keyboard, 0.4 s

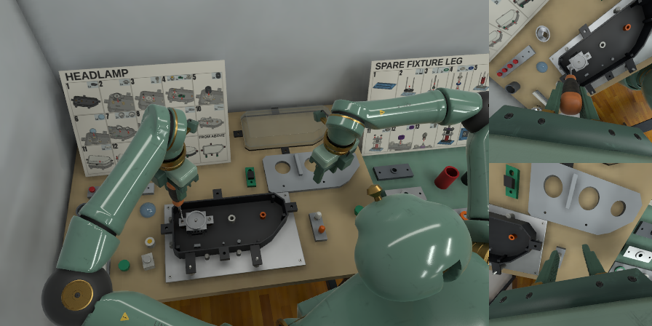R 238 773 514, 0 100 1, 80 0 60, 44. L -126 702 414, -1 100 0, 76 0 -65, 29. Base. Camera 902, 3 82 57, 100 -4 0

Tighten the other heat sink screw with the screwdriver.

L> s1 e51 x29
